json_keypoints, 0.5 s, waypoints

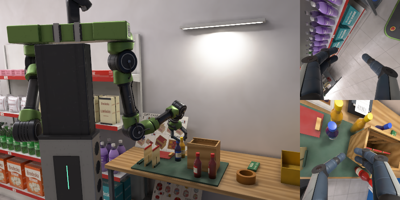R 397 -529 961, 27 -37 -89, -8 -93 36, 21, tips 0 -20 146, 12 18 146, -12 18 147. L 256 247 968, 54 8 -84, -83 -12 -55, 59, tips 0 39 145, 12 -38 146, -12 -38 146. Base. Camera -1181 -481 1487, 98 10 -16, 9 -100 -3
{"right": {"points": [364.7, -484.9, 1067.7, 398.7, -510.0, 953.5, 395.5, -548.0, 968.2], "thumb": [0.0, -19.7, 145.8], "index": [11.5, 18.1, 146.4], "middle": [-11.5, 18.3, 146.5]}, "left": {"points": [191.2, 236.9, 1068.5, 223.1, 242.0, 946.3, 288.7, 251.9, 989.5], "thumb": [0.0, 38.8, 145.3], "index": [11.5, -37.6, 146.4], "middle": [-11.5, -37.6, 146.4]}, "base": [0.0, 0.0, 0.000]}

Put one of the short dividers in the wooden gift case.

{"right": {"points": [351.6, -439.1, 1051.1, 391.1, -480.2, 943.6, 413.0, -503.7, 968.2], "thumb": [0.0, -19.7, 145.9], "index": [11.5, 18.2, 146.4], "middle": [-11.5, 17.8, 146.5]}, "left": {"points": [191.3, 237.1, 1068.4, 222.9, 242.1, 946.1, 289.0, 252.0, 989.6], "thumb": [0.0, 38.7, 145.1], "index": [11.5, -37.9, 146.4], "middle": [-11.5, -37.9, 146.4]}}
